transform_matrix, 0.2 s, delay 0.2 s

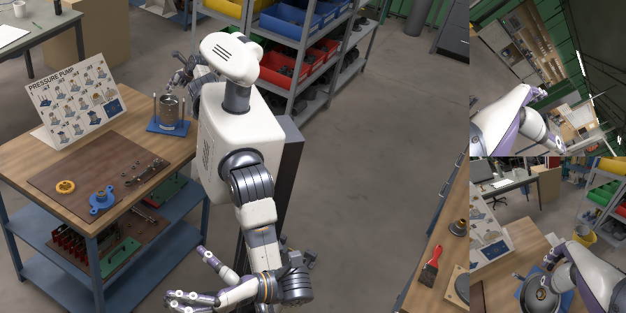R 68 -816 187, 57 9 -82, -19 -95 -24, 13, tips 15 33 124, 24 60 125, 6 61 125, -10 40 65, -21 39 59. L 291 477 592, 74 -65 16, -66 -75 3, 96, tips 15 12 123, 21 -106 124, 4 -106 125, -13 -107 122, -28 -104 102. Base. Camera 437 986 1324, -29 -72 -63, -95 29 11
right matrix: 0.801 -0.187 0.569 0.068 -0.288 -0.953 0.093 -0.816 0.525 -0.238 -0.817 0.187; gripper: 0.013; thumb: 0.015 0.033 0.124; index: 0.024 0.060 0.125; middle: 0.006 0.061 0.125; ring: -0.010 0.040 0.065; little: -0.021 0.039 0.059
left matrix: -0.100 -0.662 0.743 0.291 0.122 -0.749 -0.651 0.477 0.988 0.025 0.156 0.592; gripper: 0.096; thumb: 0.015 0.012 0.123; index: 0.021 -0.106 0.124; middle: 0.004 -0.106 0.125; ring: -0.013 -0.107 0.122; little: -0.028 -0.104 0.102
base: 0.000 0.000 0.000

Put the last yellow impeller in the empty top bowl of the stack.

right matrix: 0.801 -0.185 0.570 0.068 -0.288 -0.953 0.094 -0.815 0.525 -0.240 -0.816 0.221; ring: -0.010 0.040 0.066
left matrix: -0.100 -0.662 0.743 0.291 0.121 -0.749 -0.651 0.477 0.988 0.025 0.155 0.592
